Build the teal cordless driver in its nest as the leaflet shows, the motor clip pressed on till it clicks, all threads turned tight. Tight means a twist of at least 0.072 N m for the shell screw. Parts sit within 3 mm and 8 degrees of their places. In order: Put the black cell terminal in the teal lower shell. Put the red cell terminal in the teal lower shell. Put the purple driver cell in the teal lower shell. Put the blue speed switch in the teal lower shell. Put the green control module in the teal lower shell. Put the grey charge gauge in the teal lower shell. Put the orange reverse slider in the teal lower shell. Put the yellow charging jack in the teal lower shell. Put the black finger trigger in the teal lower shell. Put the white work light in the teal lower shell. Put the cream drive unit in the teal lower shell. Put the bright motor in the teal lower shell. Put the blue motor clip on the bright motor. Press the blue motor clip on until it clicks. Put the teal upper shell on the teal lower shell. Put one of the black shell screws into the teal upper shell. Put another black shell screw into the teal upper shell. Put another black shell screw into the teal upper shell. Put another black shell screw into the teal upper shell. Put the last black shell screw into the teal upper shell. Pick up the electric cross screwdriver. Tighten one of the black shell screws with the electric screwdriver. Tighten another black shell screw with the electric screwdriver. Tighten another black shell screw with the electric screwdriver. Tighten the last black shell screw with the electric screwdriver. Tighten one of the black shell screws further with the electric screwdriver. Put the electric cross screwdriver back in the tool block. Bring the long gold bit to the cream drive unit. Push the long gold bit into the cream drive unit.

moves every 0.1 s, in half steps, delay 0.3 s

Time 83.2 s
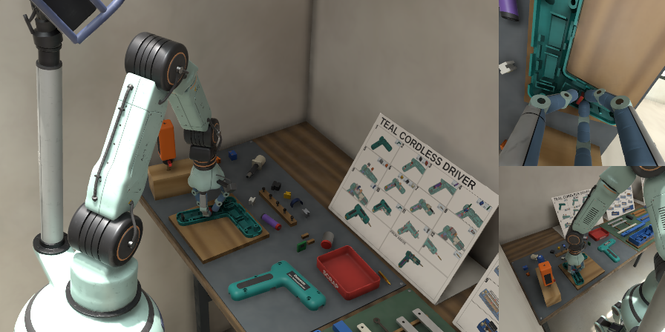C536 R474805616504600500406504467012t500484647i512507646m494511647e453669571

Rm490491500
Rm491493499
Rm492496500
Rm490497500
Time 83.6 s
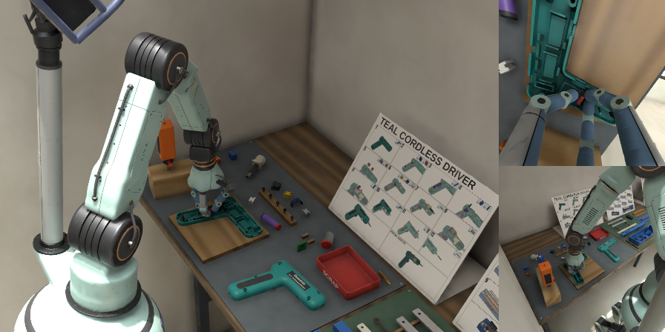C536 R474805616504600500406504467012t500485647i512507646m496512647e453670571

Rm489498501
Rm489500502
R500498500m492503503
R500492500m498506504
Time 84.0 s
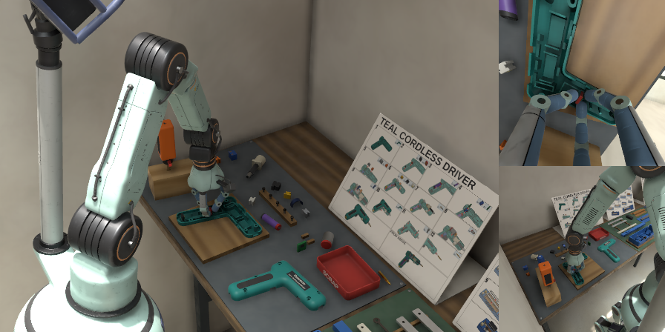C536 R474805616504600500406504467012t500485647i512507646m488505645e453670571

R500484500m507509502
R504478500501502502500m513509500
R519478499499508503500m510503499
R549480499496520506500m502497498
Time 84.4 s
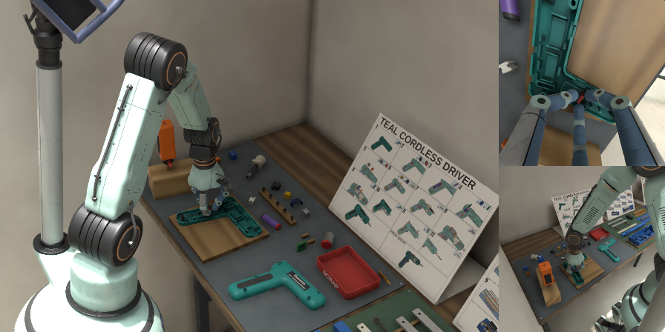C536 R474804616504600500406504467016t500485647i512507646m482506648e453669571

R579484500495534510500m497494499
R601494500492544514500
R613500500490548514500m497498500
R613502500488548513500
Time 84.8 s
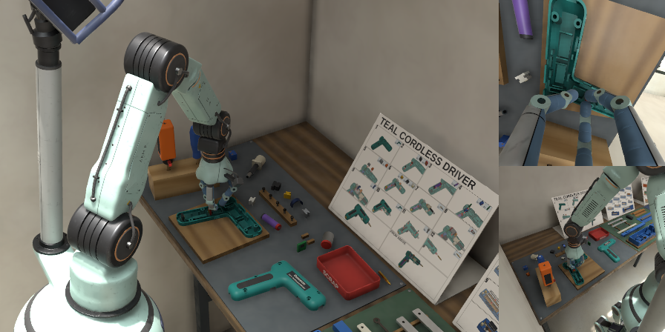C536 R481799616500600498403500477012t500485647i512507646m492510647e454668568

R604502499487544511500
R587504497490536508500
R568506498491530505500
R542510499494520502500
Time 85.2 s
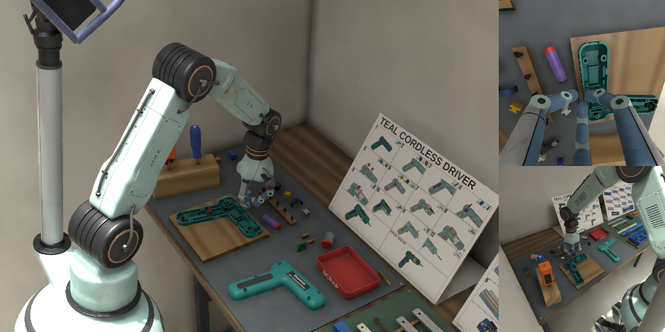C536 R505799615488599493402489514013t500485647i512507646m488507647e467676572

R521512498496510501500
hold
R503502501
hold
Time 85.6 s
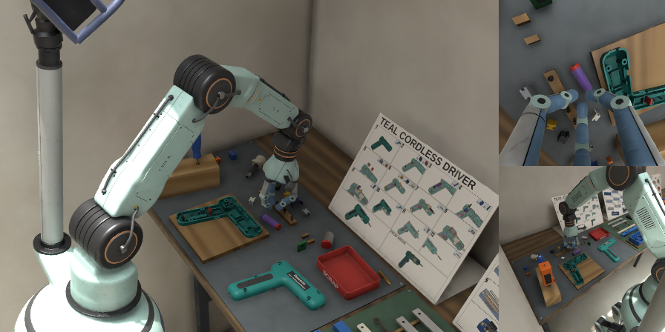C536 R517801615482598490407486533013t500485647i512507646m488507647e477685575

hold
Rt500496500i509505500m495502500
hold
Ri509505500m496502500
Ri507504500
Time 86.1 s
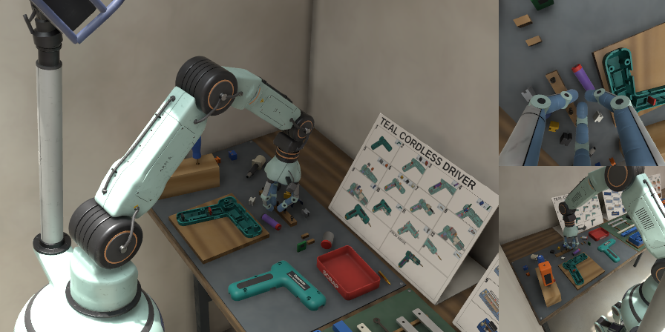C536 R518801615482598490407486534013t500485647i512507646m488507647e478686575

hold
hold
hold
hold
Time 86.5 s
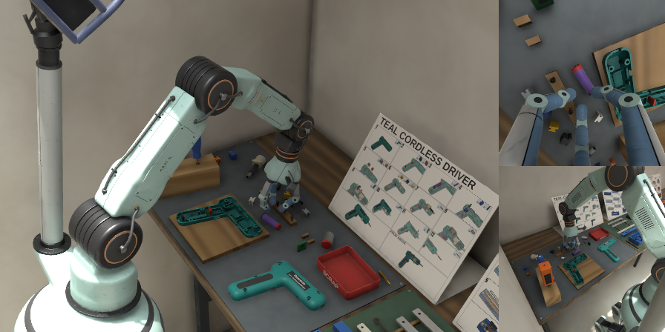C536 R518801615482598490407486534026t500481647i522513646m484509647e478686575

hold
R499502498
R500506494
R500512489500498500500
R500516489500496500500
R500514489
R500512489500498500500
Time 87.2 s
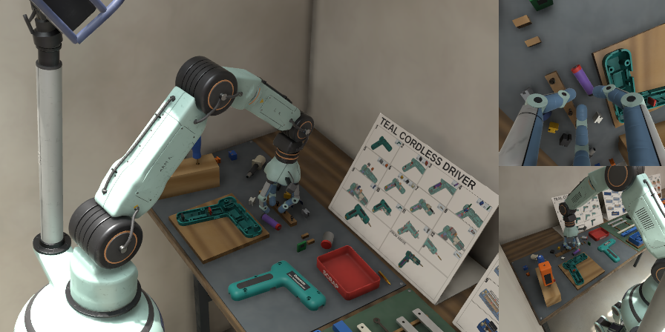C536 R518802614482598490407486534028t500481647i524514646m484509647e478686575

R502508493
hold
hold
hold
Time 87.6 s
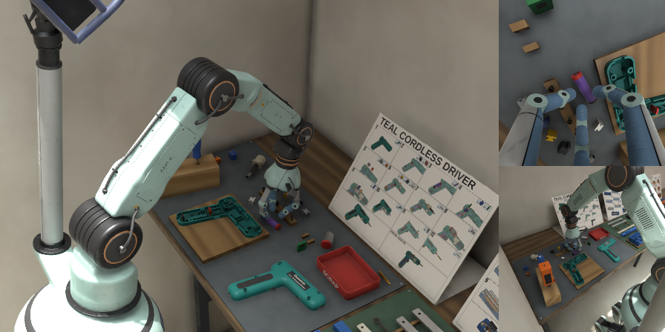C536 R518805612482598489406486532028t500481647i524514646m484509647e479686575

hold
R500504500
R497508499
R497510499
R497510499
R497510499
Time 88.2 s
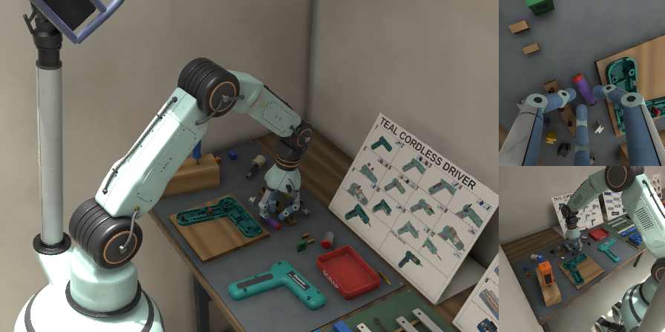C536 R518806611482598489406486531028t500481647i524514646m484509647e479687575

R499510498
R499510498
R499508498
hold
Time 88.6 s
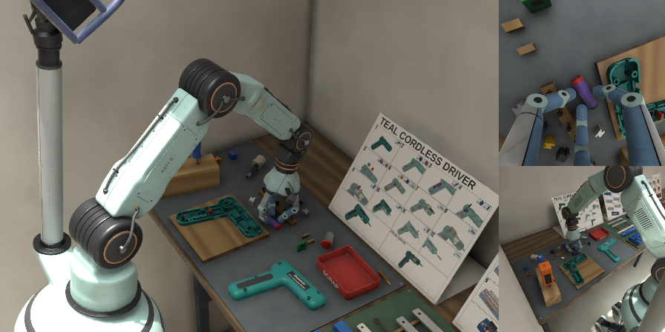C536 R517808611482598489406486531028t500481647i524514646m484509647e480687575

hold
hold
Rt500506500i495497501m505497500
hold
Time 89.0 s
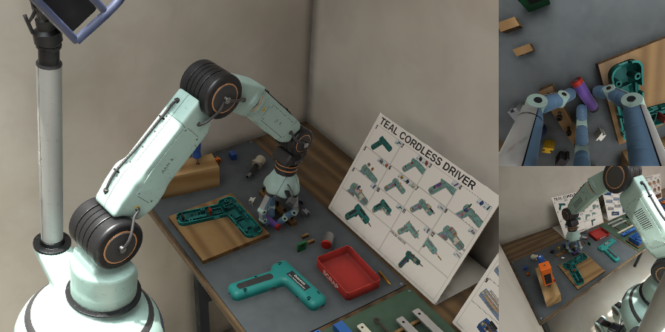C536 R517809611482598489406486531028t500481647i524514646m484509647e480688576

Ri495497501m504498500
Ri494497501
hold
Ri495497501m502500499
Rt500501500i493497500
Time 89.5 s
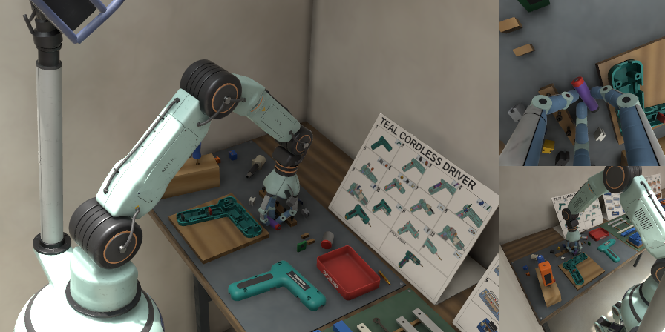C536 R517809611482598489406486531019t500486647i520512648m487507647e480688576

Ri493496499m503499499
Rt500502499m504500498
Rm504500499
R501502502
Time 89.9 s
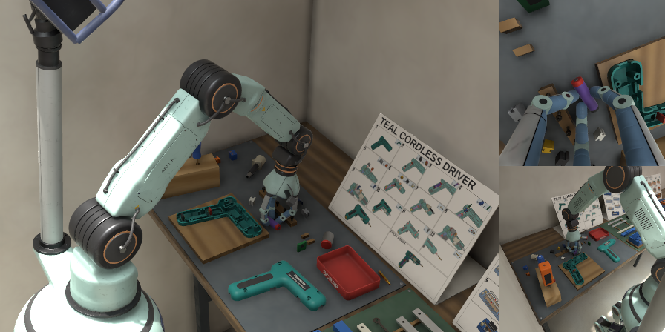C536 R517809611482598489406486531018t500486647i519511650m488507647e480688576

hold
R500500500
R507494491
R517486478
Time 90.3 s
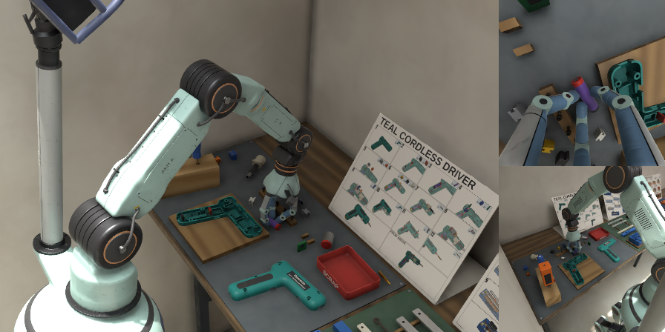C536 R517809611482598489406486531016t500487646i520511651m489506646e480688576

R526486456499500498500
R533494440
R526504451
R515510471
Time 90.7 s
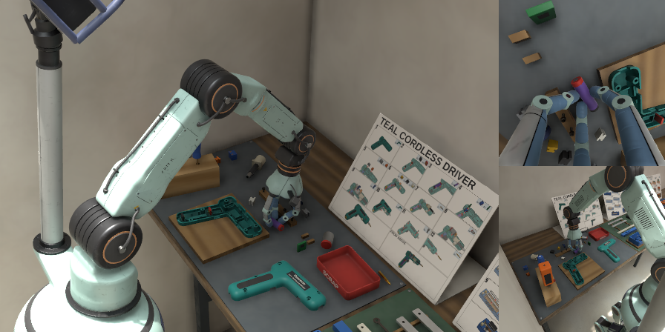C536 R520807608482598489406486531016t500487646i519511651m489506646e480687574

R504508488
R500504496
hold
hold
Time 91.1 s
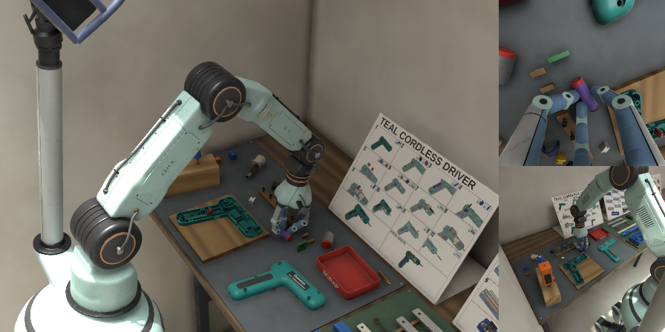C536 R524808598483598489406487531016t500487646i519511651m489506646e482686570

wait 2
R500502500
R500504500
R500506500
R500500500
hold
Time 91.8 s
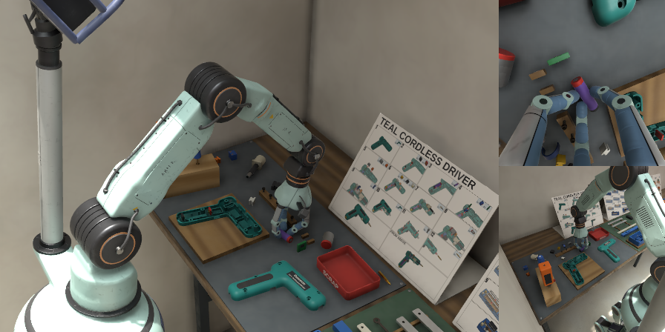C536 R524809598483598489406487531016t500487646i519511651m489506646e483687570

hold
hold
hold
hold
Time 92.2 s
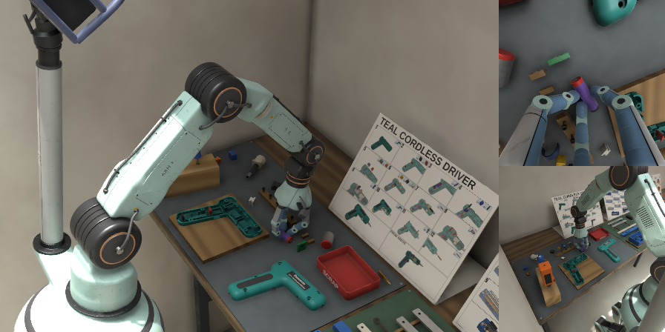C536 R524809598483598489406487531016t500487646i519511651m489506646e483687570

Rt500497500i497499499m498501500
Rt500492499i503502500m495503499
Rt500493498i505503500
Rt500493498i506503500m495504499
Rt500498501i502501500m497502501
Rt500501502i501500498m499501501
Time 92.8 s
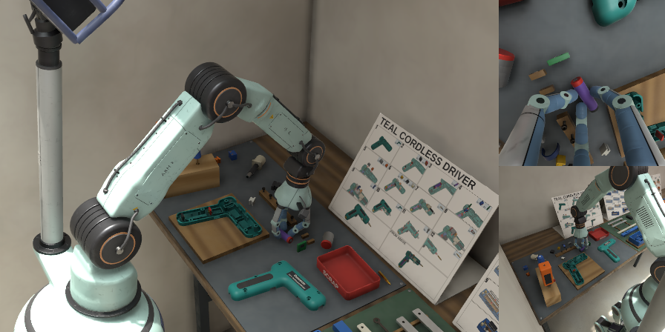C536 R524809598483598489406487531022t500482646i520512651m487507646e483687570

Ri501501498
Ri502502499
Ri501501498
Ri500500498
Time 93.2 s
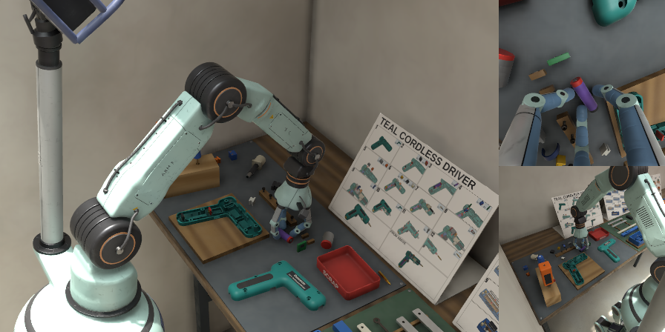C536 R524809598483598489406487531029t500479646i524513650m483510646e483687570

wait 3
R501492502
R503484501
R503476503
R501472504502500495500
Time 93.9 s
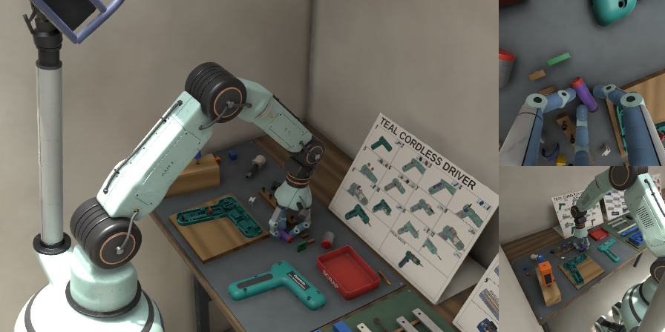C536 R524809598483598489406487531029t500481646i524514647m483510646e483687570

R495466508511500483500
R489466511516502475500
R490482508514502480500
R493498505508500488500
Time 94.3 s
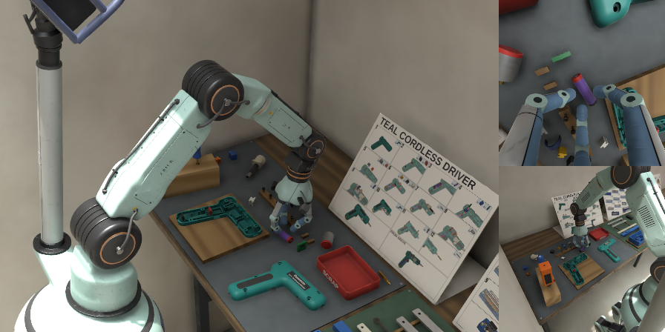C536 R525804599484598490406488531029t500481646i524514647m483510646e481684568

R497504503504500494500
hold
hold
hold
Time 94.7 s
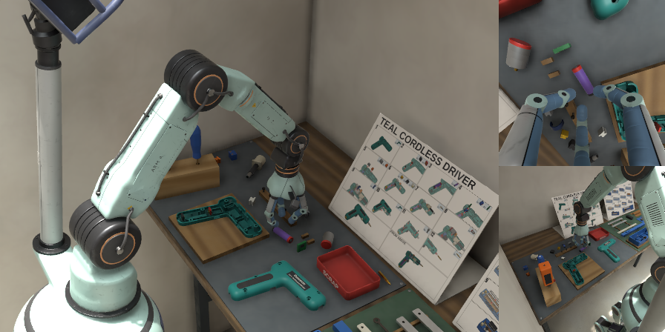C536 R523800601499600499405499531029t500481646i524514647m483510646e473676565

R501506497
R502512495
R502520489500498500500
R503526486
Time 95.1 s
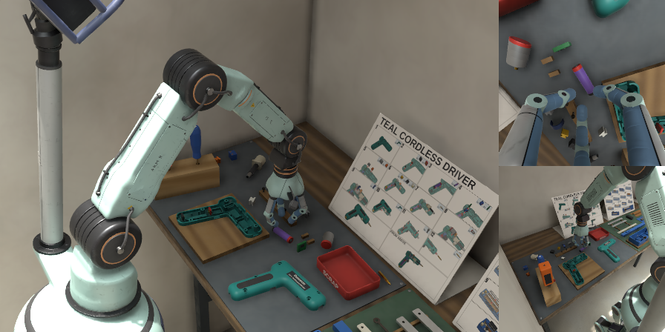C536 R523800601500600500405500531029t500481646i524514647m483510646e473676564

R502528489
R502528493
R501522497
R500514500
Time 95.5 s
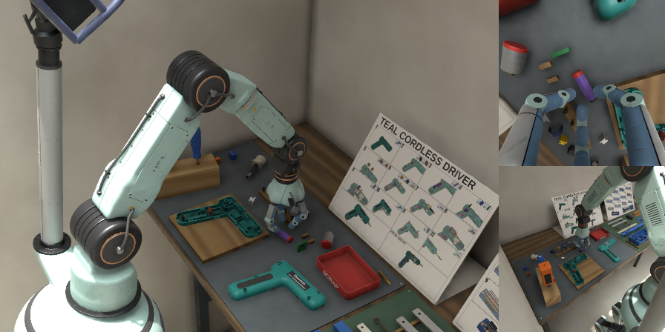C536 R523804599499600500405499531029t500481646i524514647m483510646e475678565

hold
hold
hold
Rt500506500i495497501m505497500
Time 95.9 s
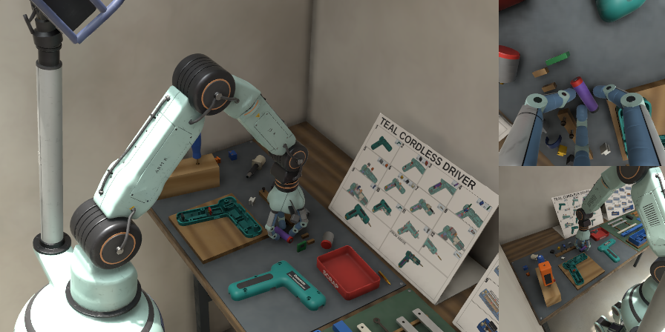C536 R524809598499600500405499531029t500481646i524514647m483510646e477680566

hold
Ri495497501
Ri493496500
hold
Rt500501500i493496499
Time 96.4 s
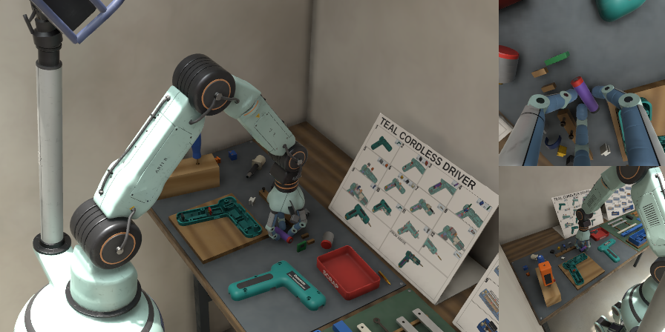C536 R524809598499600500405500531022t500485647i522513648m486508647e477680566

Rt500502500i492495498m503500500
Rt500503500m504500500
Rt500503499m505500500
Rm505501499
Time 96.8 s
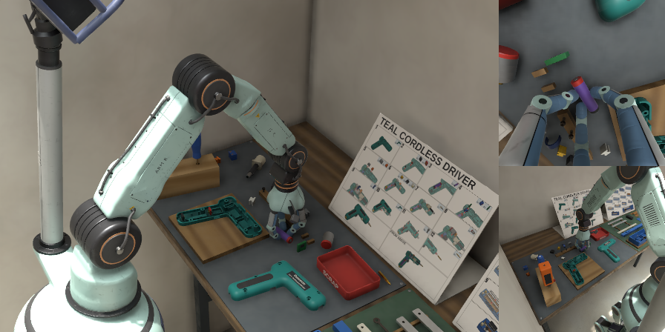C536 R523809598499600500405499531018t500486647i520512649m487506647e477680566

Rt500503498m506502499
hold
R500500500
R498486501500498500500
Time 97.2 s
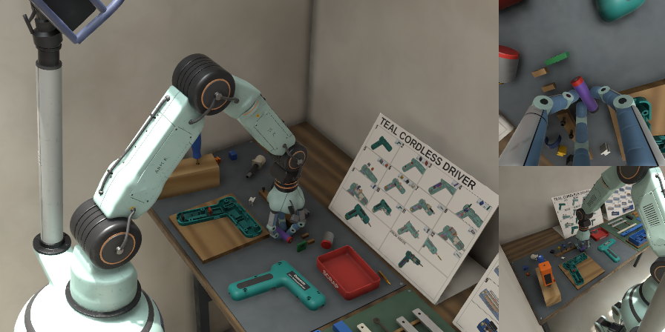C536 R524809598499600500405499531017t500487647i519511650m488506648e477680566

R493470503499494498500
R467454508501482497500
R437446515501466497500
R407460525500448496500
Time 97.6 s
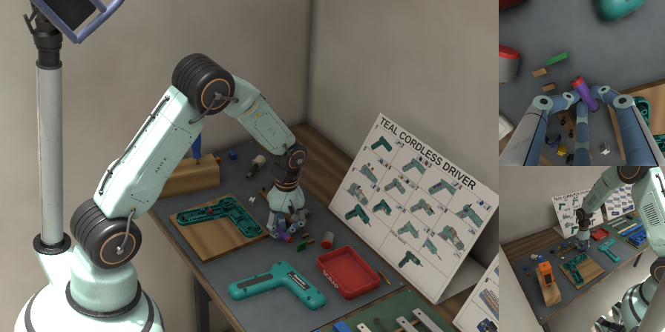C536 R523808598499600500405499530016t500488646i520511650m489507648e476679566

R386484533499434496500
R376496534499428496500
R376498534499428496500
R378498534499432496500
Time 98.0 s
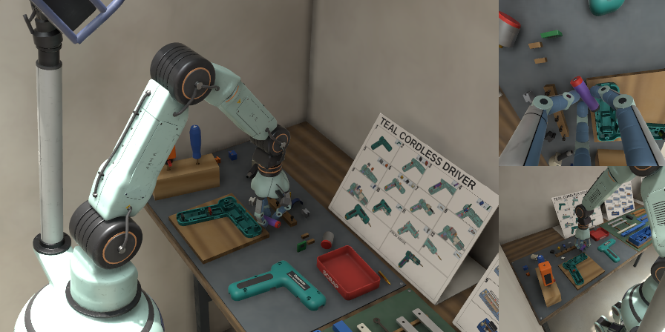C536 R511798602502600501400502506016t500488646i520511650m489507648e465671563

R382498532499434496500
R396500529499440496500
R417506523499452498500
R446512516500468500500
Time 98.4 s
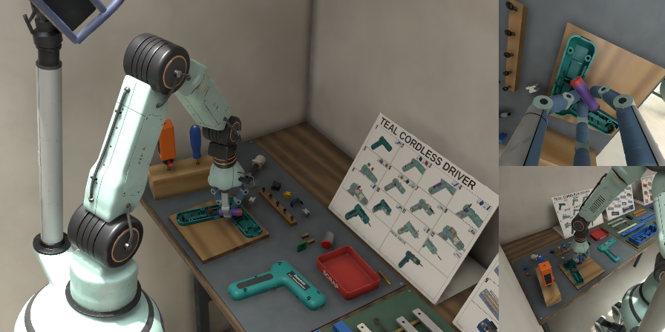C536 R484797609506600501411506454016t500488646i520511650m489507648e453666563

R471516509500482500500
R491512504
R498504501
R500500500501500502500
